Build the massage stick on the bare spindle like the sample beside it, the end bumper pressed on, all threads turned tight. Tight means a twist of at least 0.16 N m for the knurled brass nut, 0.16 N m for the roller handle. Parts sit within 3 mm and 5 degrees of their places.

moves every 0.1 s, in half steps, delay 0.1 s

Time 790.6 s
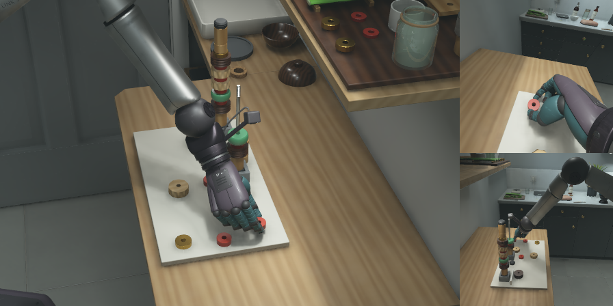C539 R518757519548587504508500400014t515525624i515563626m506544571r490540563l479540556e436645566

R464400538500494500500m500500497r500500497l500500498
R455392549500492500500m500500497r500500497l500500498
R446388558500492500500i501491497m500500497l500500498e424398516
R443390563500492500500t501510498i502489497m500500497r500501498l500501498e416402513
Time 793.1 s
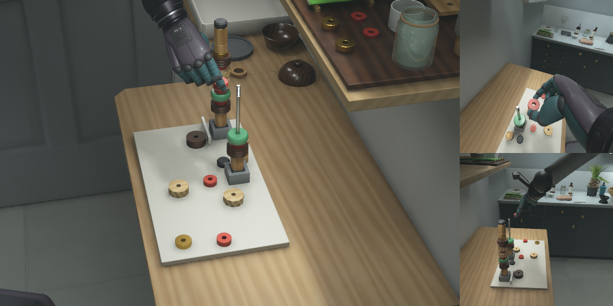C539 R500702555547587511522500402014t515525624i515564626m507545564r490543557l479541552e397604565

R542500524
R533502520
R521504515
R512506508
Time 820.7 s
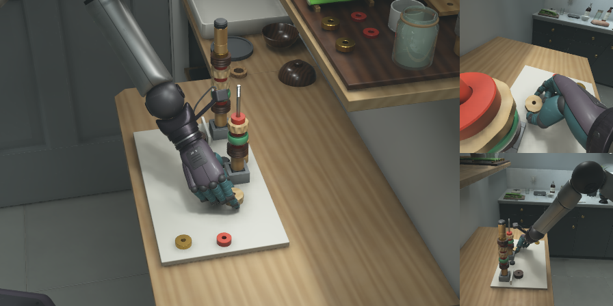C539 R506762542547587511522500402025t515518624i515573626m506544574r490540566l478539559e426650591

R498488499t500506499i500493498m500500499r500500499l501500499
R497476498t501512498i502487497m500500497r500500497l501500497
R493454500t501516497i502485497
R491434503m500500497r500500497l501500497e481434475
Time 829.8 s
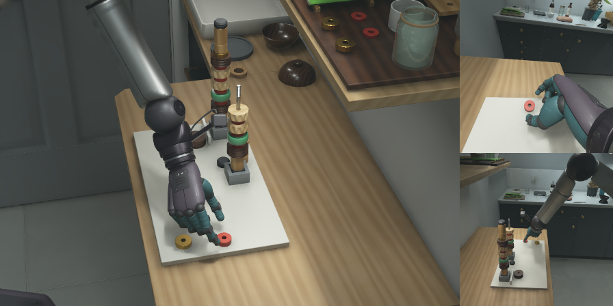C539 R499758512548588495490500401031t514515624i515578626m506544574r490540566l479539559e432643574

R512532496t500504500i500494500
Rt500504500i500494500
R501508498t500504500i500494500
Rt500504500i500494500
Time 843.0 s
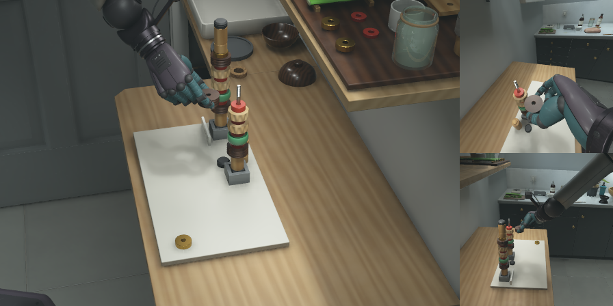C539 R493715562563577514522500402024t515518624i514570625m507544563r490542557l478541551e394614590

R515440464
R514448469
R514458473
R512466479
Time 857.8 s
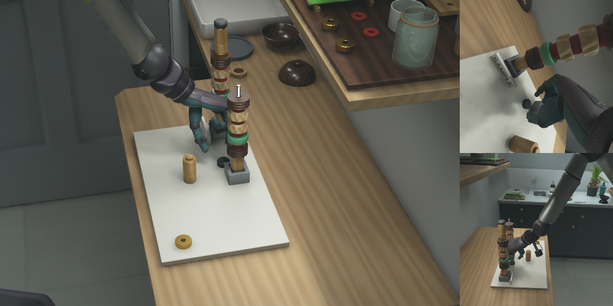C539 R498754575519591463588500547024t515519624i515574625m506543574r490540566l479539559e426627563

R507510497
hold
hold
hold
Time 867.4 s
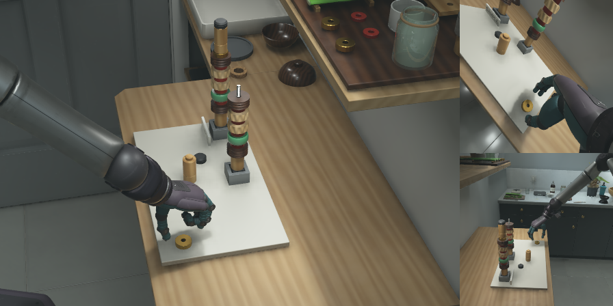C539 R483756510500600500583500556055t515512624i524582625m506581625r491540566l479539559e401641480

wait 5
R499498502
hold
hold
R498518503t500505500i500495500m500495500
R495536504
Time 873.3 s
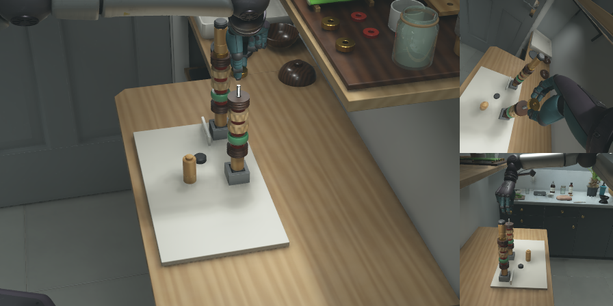C539 R508698560500600500503500600024t515525624i523564625m505565625r490543556l478541551e425636512

R496528499
R497520501
R498514499
R498510499
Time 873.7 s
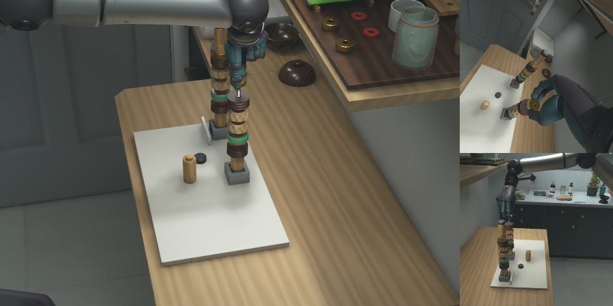C539 R508704560500600500503500600024t515525624i523564625m505565625r490543556l478541551e426637511

R498508499
R498508499
R498510499
hold
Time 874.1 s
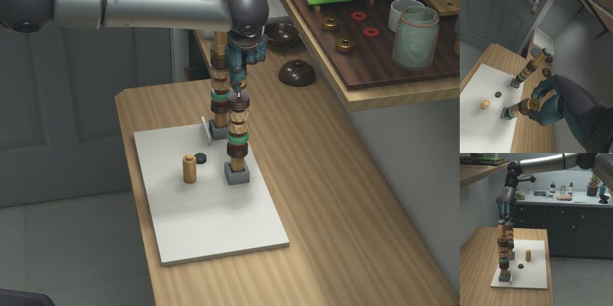C539 R508705560500600500503500600024t515525624i523564625m505565625r490543556l478541551e426638511

hold
Rm501492497
hold
hold
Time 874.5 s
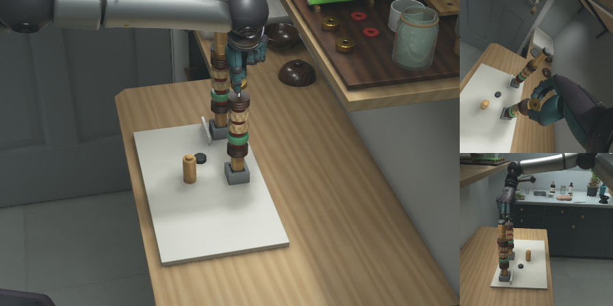C539 R508705560500600500503500600024t515525624i523563625m506565624r490543556l478541551e426638511

R497494498
R497482498
R498468499
R499458502
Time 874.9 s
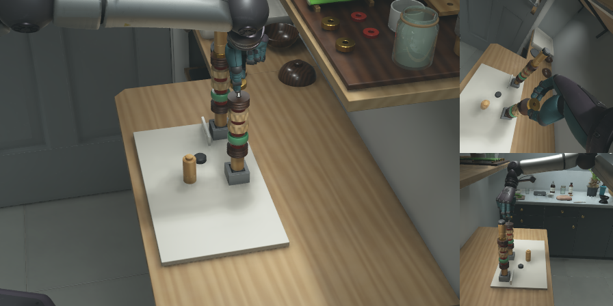C539 R508704560500600500503500600024t515525624i523564625m507565625r490543556l478541551e426637511

R499452502
R499456502
R500468500
hold
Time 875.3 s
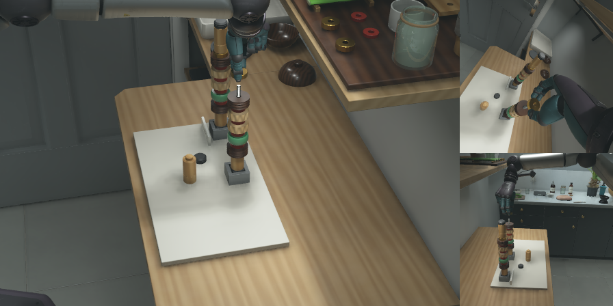C539 R508697560500600500503500600024t514525624i523564625m507565625r490543556l478541551e425635512

Rt503519494m499491497
hold
hold
hold
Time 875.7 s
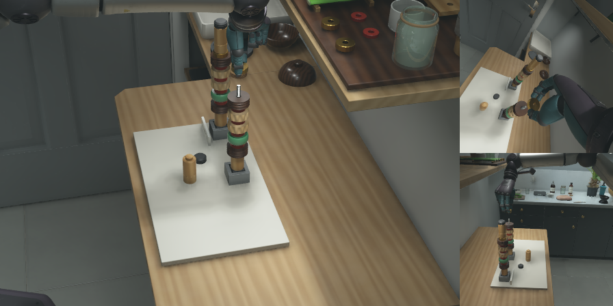C539 R508696560500600500503500600024t516526624i523564625m506566625r490543556l478541551e425635513

hold
R497508498
R496520499
R496530499
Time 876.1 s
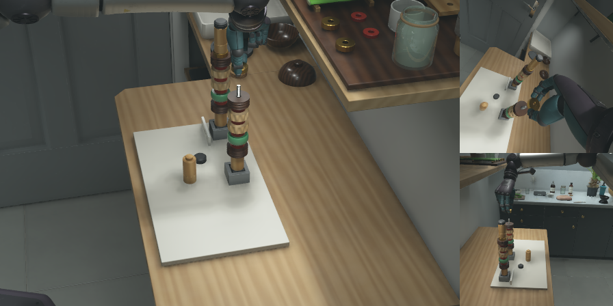C539 R508696560500600500503500600024t516526624i524564625m506566625r490543556l478541551e426635512

R496534499
R497532498
R498528499
R498520499
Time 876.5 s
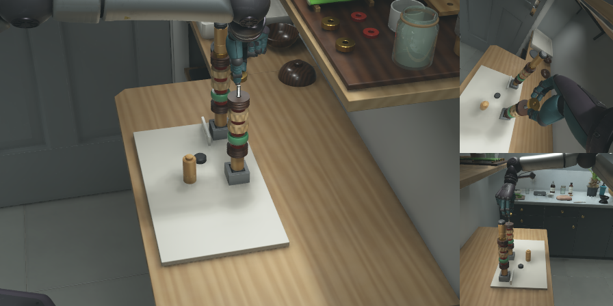C539 R508702560500600500503500600024t516526624i524564625m506566625r490543556l478541551e426637511

R497514501
R497510501t500513497i499494499m500493498l500500499
R497508501
R498508499
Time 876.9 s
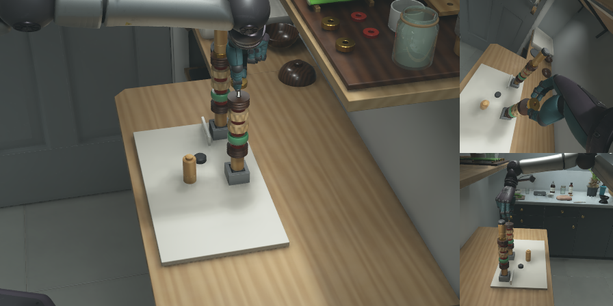C539 R508704560500600500503500600024t516526624i524565625m506566625r490543556l478542551e426638511

R498508499
hold
hold
hold
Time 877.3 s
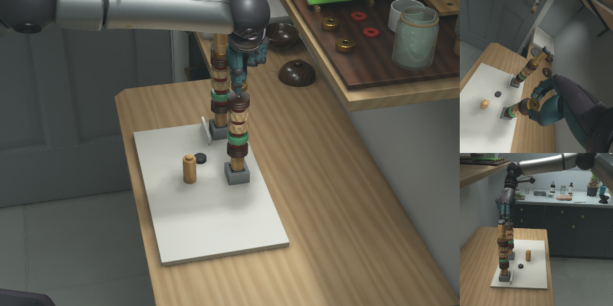C539 R508706560500600500503500600025t515526624i524564625m506566625r490543555l478541550e427638511

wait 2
R496504499
R497508498
R497514498
R497516498
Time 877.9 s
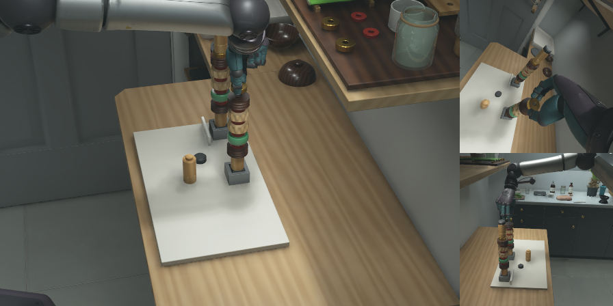C539 R508707560500600500503500600025t515526624i524564625m506566625r490543555l478541550e427639511

R498514499
R498512499500508500500
R498506499500544500500
R498502499500588500500
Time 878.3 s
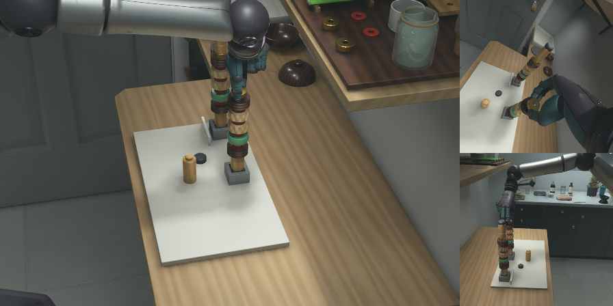C539 R508710560500600500506500600025t515525624i524564625m506566625r490543555l478541550e427639510

R497500498500620500500t502514497
R495502497500634500500t502516496i499493498m499492497
R495502497500632500500t502518495i499492497m499491497
R497502498498626499500t503519495
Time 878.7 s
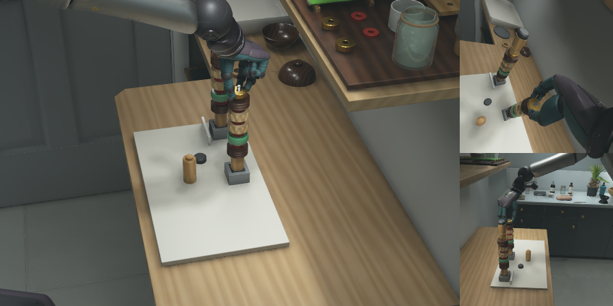C539 R508710560499600500564501576024t515525624i524564625m506565625r490543555l478541550e417625512

R497502498499618497500
R498500496499610497500
R498500496499604497500e473464678
R498498496499600497500e479486665
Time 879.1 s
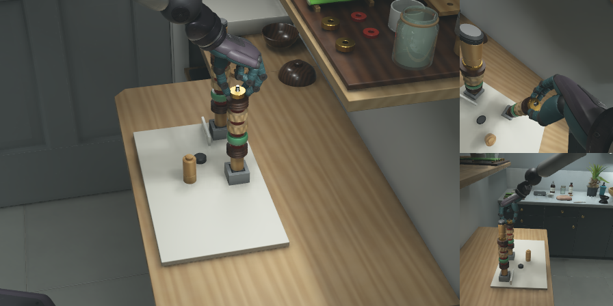C539 R508710560499600500599501513024t515526624i524563625m505565625r490543555l478541550e409609543

R497500498498598499500
R497500498498598499500
R498498499497610501500
R498498499497624501500
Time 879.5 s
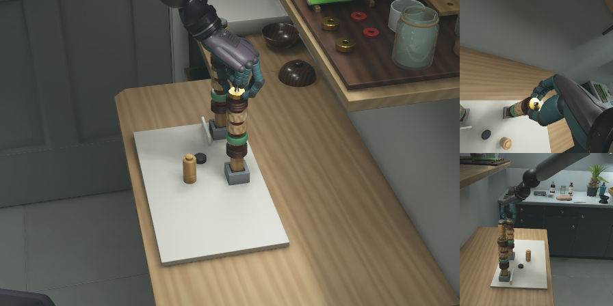C539 R508710560499600501591501458024t515526624i524563625m505565625r490543555l478541550e407611568

R499498502497634501500
R496498502496636499500
R495498504496604499500
R495498504497562501500
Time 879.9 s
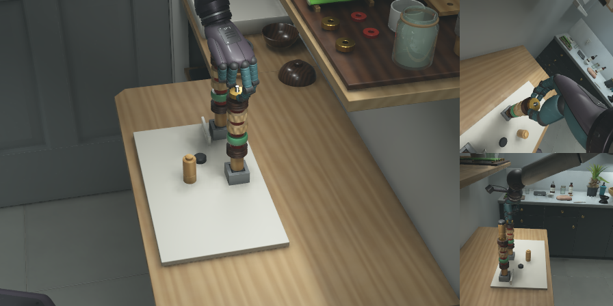C539 R508710560500600501540501408024t515526624i524564625m505565625r490543555l478541550e412624585

hold
Rt501514497i499494499m501493498
Rt501513497i499495499
hold
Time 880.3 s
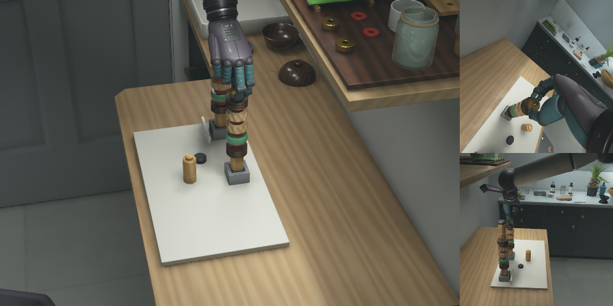C539 R508710560500600500530500404024t515526624i524564625m506566626r490543555l478541550e414626587

R497500501500498500500t501508498i499496499m500496498
R497500501500492500500t500501500i500499500m499499500
R497500498500474500500t500498500i500502500m499502500
R497500498500436500500t500497500i500504500m500504500
R497500498500400500500t500493500i500509500m500509500r500499501l500499501
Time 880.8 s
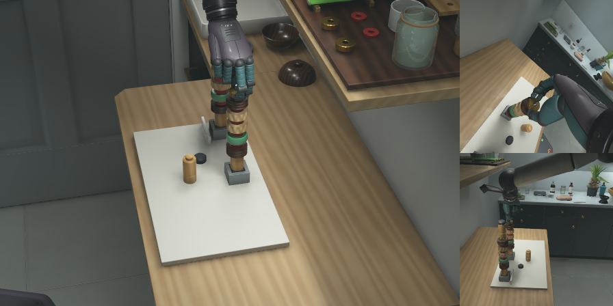C539 R508710560500600500537500407028t516524625i524566625m506567626r490543555l478541550e412624586

R497498498500376500500t500495500i500508500r500499502l500499503
R497498498501370498500t500498500m500504500r500499505l501498506
R497498498501378498500r500499504
R498496499499388497500r500499506l501500502
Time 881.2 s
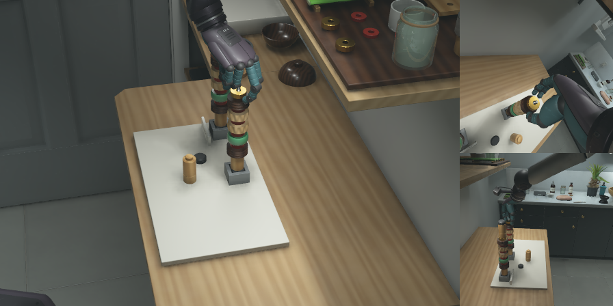C539 R508711560498600500582501443041t516519625i524574625m506575626r490542558l478540554e408614575

R498494499501396496500r500499505l500500502
R498492499501402496500t499500500r500499504e513492332
R499492497502404497500r500500502l500500502e516510334
R498492499501400498500r500500501l501500502
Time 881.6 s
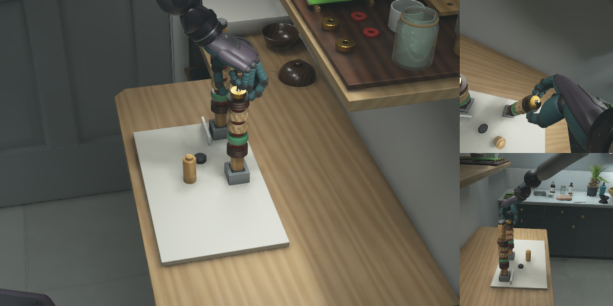C539 R508711560499600499600501500041t515519625i524575625m506575626r490540565l478539557e409608550

R501492498503392499500
R501492496504382498500
R502490494506374499500
R500490493506368499500
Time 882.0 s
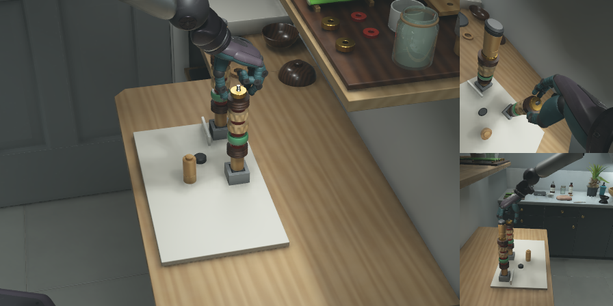C539 R508711561499600498577502563041t515519625i524575625m506575626r490540566l479539559e415620517

R500492493506364499500
R497496493506378499500
R497498493503418499500
R496500495
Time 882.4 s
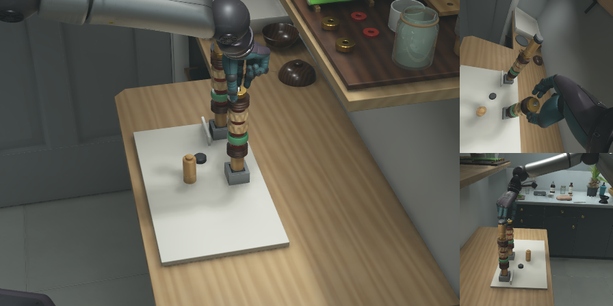C539 R508710561500600499523501597041t515519625i524575625m506575626r490540566l479539559e423635509

hold
hold
hold
Rt500504500i500496500m500496500
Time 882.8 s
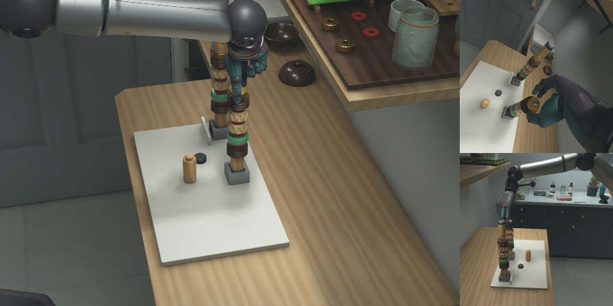C539 R508710560500600500505500600041t515519625i524575625m506575626r490540566l479539559e427639509

Rt500513500i500488500m500487500
Ri500488500
Rt501505499i499497499m500497499
Rt501512496i499498498m500497497r500500498l500500498
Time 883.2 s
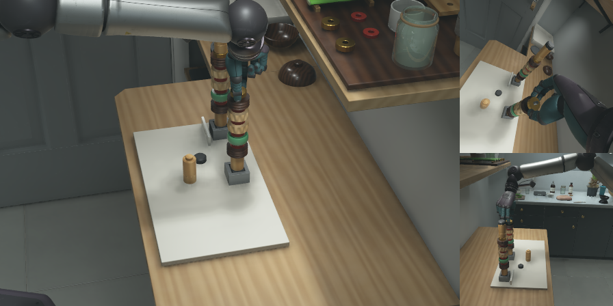C539 R508710560500600500506500600026t515525625i524566626m506566627r490540566l479539559e427639510

Rt502521493i498494497m500493495r500500497
R498498499500502500500t502521493i499490497m500490496l501500497
R497496501500536500500t502520494i499489497m500488496r500500497
R497496501500578500500r500500497l501500498
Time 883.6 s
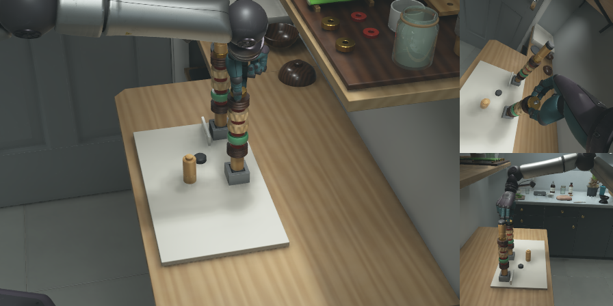C539 R508710560500600500507500600024t515529624i524567625m506568625r490540563l479539556e426639509

R496496499500614500500r500500497l500500498
R496498499501632498500r500500497l500500498
R496498499501634498500
R496498499501628498500r500501497l500501498
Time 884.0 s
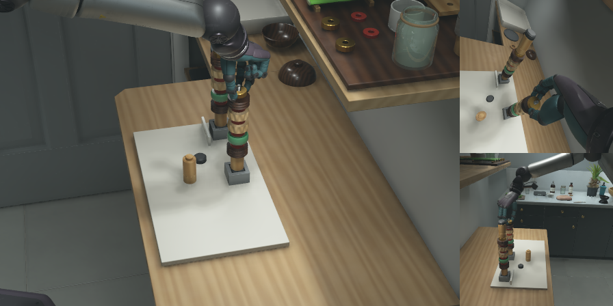C539 R508710560499600499563501578024t515528624i524566625m507567625r491540559l479539554e415621515

R497498498501618498500
R499498497499610497500
R499496497499604497500t503521493m499489496r499501499l500501499e471462684
R498496499499600497500e476484677
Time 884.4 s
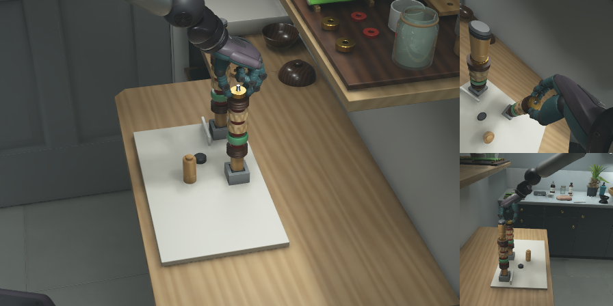C539 R508711560499600500596501529024t514528624i524566625m507567625r491541557l479540552e410610534

R498496499499600497500
R499496497498600499500r500501499l500501499
R499496497498610499500
R498494499496622499500e507564650
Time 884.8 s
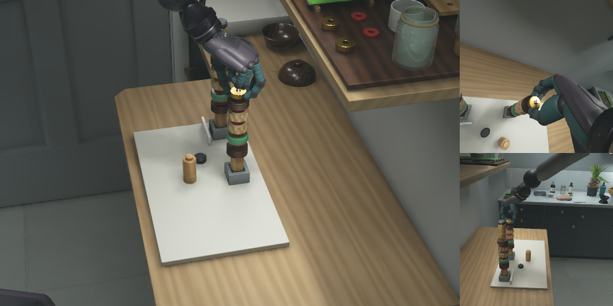C539 R508711560499600502594501467023t515528624i524566625m506567625r490542556l478542551e407611568

R498494499496634499500
R497494501496638499500
R496494502496608499500
R495496504496566499500
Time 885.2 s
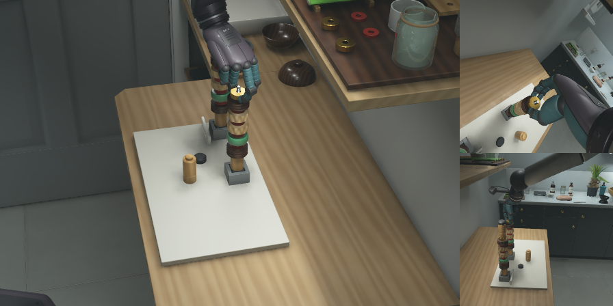C539 R508710560500600501547501412024t515528624i524566625m506567625r490542556l478542551e412624586

hold
hold
R497496498500502500500
hold
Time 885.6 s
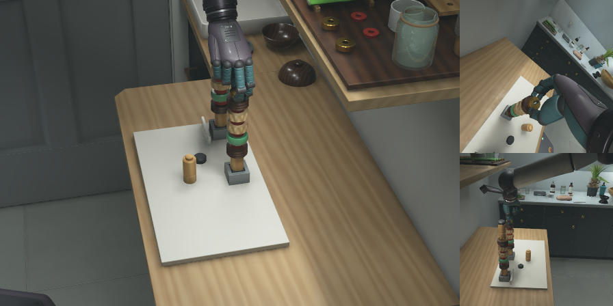C539 R508710560500600500530500404024t515528624i524567625m506567625r490542556l478542551e414627588

R498496499500498500500t502514496i498493498m500493497
R498496499500494500500t500503500i500498500m500498500
R500496500500476500500t500499500i500502500m500501500
R501496498500438500500t500497500i500503500m500504500
R499498497500402500500t500493500i500507500m500507500r500500501l500500501
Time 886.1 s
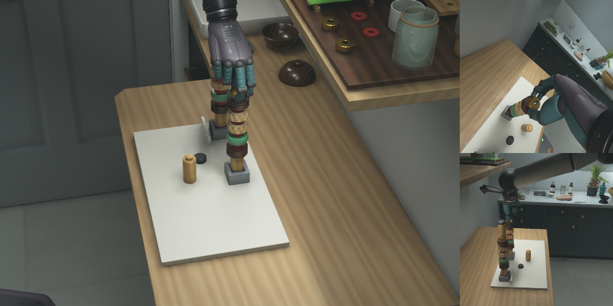C539 R508710560500600500537500407027t515526624i524568625m506569625r490542556l478542551e412624586

R497498498500378500500t500493500m500506500r500500503l500498504
R494500498500370500500i500503500m500503500r500499503l500499503
R494500501501378498500t500498500r500498506l500499504
R497498501501388498500i499500500r500499504l500500503
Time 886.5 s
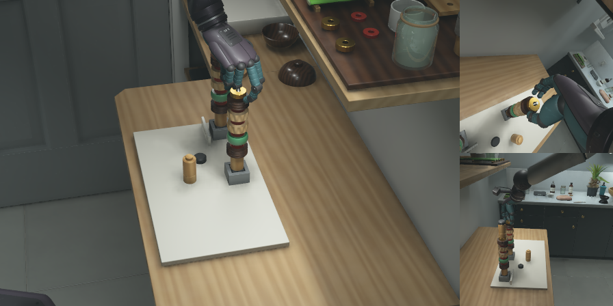C539 R509711560499600500581501441040t515520624i524574625m506575625r490542558l478541554e408615576

R497496501502396497500l501498505
R498492499502402497500r500500502e513488335
R498492499502404497500r500500502e516506339
R500492500501400498500r500500502
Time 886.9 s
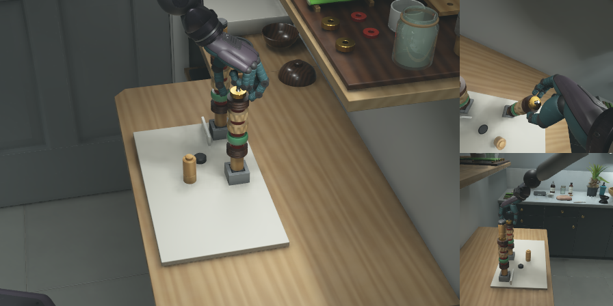C539 R508711560498600500600502499041t515519624i524574625m506575625r490541563l478539559e409609550

R500494500501392498500r500500502
R499494497504384498500
R501490496506376499500
R499490494506368499500
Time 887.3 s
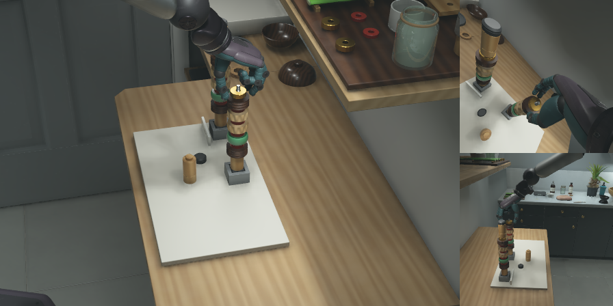C539 R508711561499600498584502555041t515519624i524574625m506575625r490540565l479539559e413615524

R498492496506364499500
R498496496506374499500
R496500495504414501500
hold
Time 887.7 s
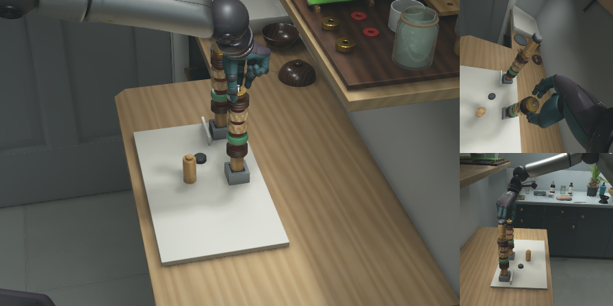C539 R509710561501600499525501597041t515519624i524574625m506575625r490541566l479539559e423634510

hold
hold
R498498499500498500500
hold
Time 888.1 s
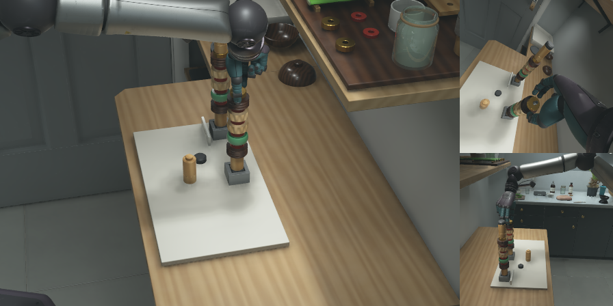C539 R508710560500600500506500600041t515519624i524574625m506575625r490541566l479539559e427639510

hold
Rt500503500i500499500m500498500
Rt500512500i500489500m500488500
Rt500512500m500488500
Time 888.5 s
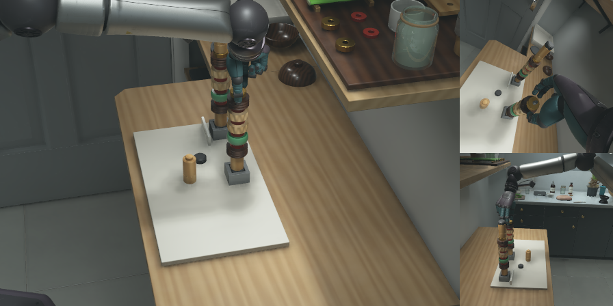C539 R508710560500600500505500600038t515521624i524573625m506573625r490541566l479539559e427639510

Rt500505500i500495500m500496500
Rt501507498m500500498r500500499
Rt502516495i499495498m500496497r500500497l501501498
R497500501500502500500t502522493i498491497m500491496
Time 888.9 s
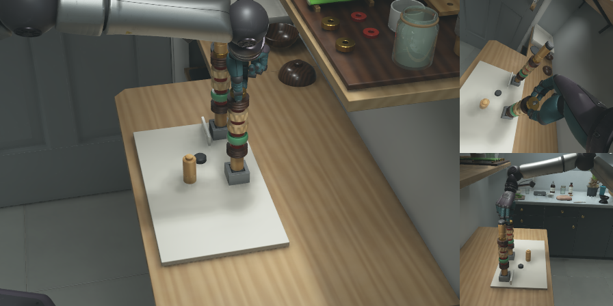C539 R508710560500600500505500600026t515527624i524568626m506567625r490541565l479539559e427639510

R497498501500532500500t502519494i498490497r500500497l501500497
R497498501500574500500t502520493i498487496m500488496r500500497l500500498
R496498499500612500500l500500498
R496498499500630500500i499488497r500500497l500500498
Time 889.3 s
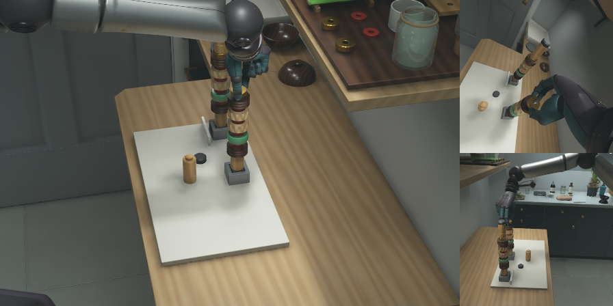C539 R509710560500600500520500598024t514529624i524568625m506567625r490540562l479539556e424635509

R497500498500634500500t503521493m500490496l500501498
R497500498501628498500t503522493m500490497r500501497l500501498
R497500498499620497500
R498498496499612497500l500501498
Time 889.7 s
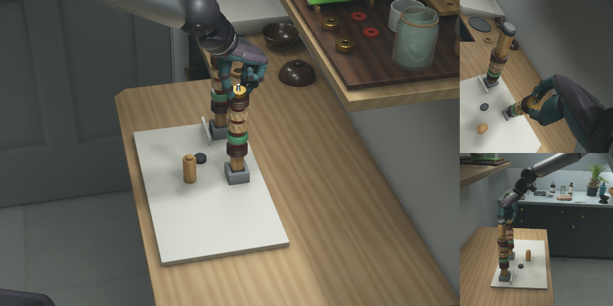C539 R508711560499600500580501560023t514528624i524566625m507566624r490541559l479540554e414617520

R499498497499604497500t504522493m499490497r499501498e470460686
R498498499499600497500e477484676
R498498499499600497500
R498496499498600499500e488522664
